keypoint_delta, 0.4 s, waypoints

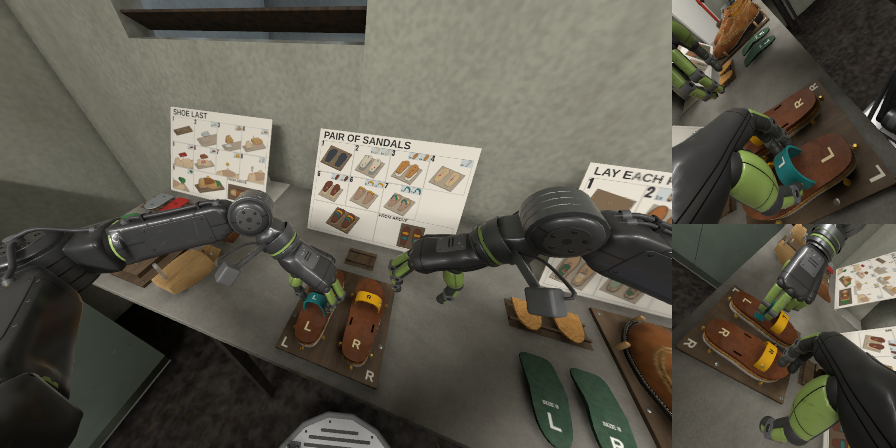R 153 367 221, -1 100 1, -92 -1 39, 61, tips 15 8 124, 24 85 125, 7 85 125, -10 40 66, -22 40 59. L -42 429 235, 0 100 0, -95 0 32, 39, tips 15 -20 124, 24 -74 125, 6 -74 125, -10 -43 56, -22 -42 51. Base. Head 4 42. Camera 1398, 0 68 74, 100 0 0

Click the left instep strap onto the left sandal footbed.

R500500500504500498496500501t500500500i500500500m500501500r500500500l500500500 L500517500514499495484499505t504469491i498516497m499515495r500500500l500500500 B500500500
